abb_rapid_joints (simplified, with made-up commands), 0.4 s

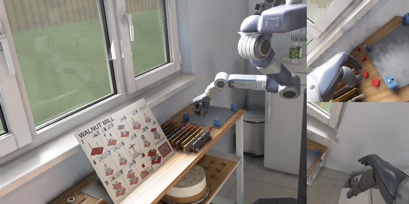R joints 74 85 -49 100 77 -96 19, 460 -374 422, 0 0 -100, 100 0 0, 96, tips 15 -12 123, 21 106 124, 4 106 125, -13 107 122, -28 104 102. L joints 81 -42 -62 117 -24 -54 -19, 413 177 92, 7 1 -100, -97 -24 -7, 11, tips 15 -34 124, 24 -60 125, 6 -60 125, -10 -40 65, -21 -39 59. Torso joints 615. Base. Camera -590 1290 706, 74 -59 -33, -65 -75 -10
T_ROB_R: MoveAbsJ [74.3,84.5,-49.5,100.3,77.1,-96.2,18.6], v10, fine, tool0;
T_ROB_R: g_MoveTo 96.0;
T_ROB_R: Set_thumb [14.9,-12.0,123.1];
T_ROB_R: Set_index [21.1,105.6,124.2];
T_ROB_R: Set_middle [3.9,106.3,125.3];
T_ROB_R: Set_ring [-12.6,106.7,121.6];
T_ROB_R: Set_little [-28.1,104.4,102.2];
T_ROB_L: MoveAbsJ [80.9,-42.2,-61.5,116.9,-23.7,-53.7,-18.8], v10, fine, tool0;
T_ROB_L: g_MoveTo 11.1;
T_ROB_L: Set_thumb [15.2,-33.7,123.9];
T_ROB_L: Set_index [23.7,-59.6,125.1];
T_ROB_L: Set_middle [6.5,-60.1,124.9];
T_ROB_L: Set_ring [-10.1,-40.2,65.5];
T_ROB_L: Set_little [-21.0,-39.2,59.4];
Set_torso [615.4];
Set_base [0.0,0.0,0.0];

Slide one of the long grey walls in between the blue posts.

T_ROB_R: MoveAbsJ [74.4,84.5,-49.4,100.4,77.1,-96.2,18.5], v10, fine, tool0;
T_ROB_L: MoveAbsJ [95.2,-19.8,-71.0,110.9,-6.6,-61.2,-17.7], v300, fine, tool0;
T_ROB_L: g_MoveTo 5.0;
T_ROB_L: Set_thumb [15.1,-35.9,123.9];
T_ROB_L: Set_index [23.7,-57.3,124.6];
T_ROB_L: Set_middle [6.4,-58.1,124.3];
T_ROB_L: Set_ring [-10.7,-40.2,65.9];
T_ROB_L: Set_little [-21.1,-39.2,59.7];
Set_base [0.0,0.1,0.0];
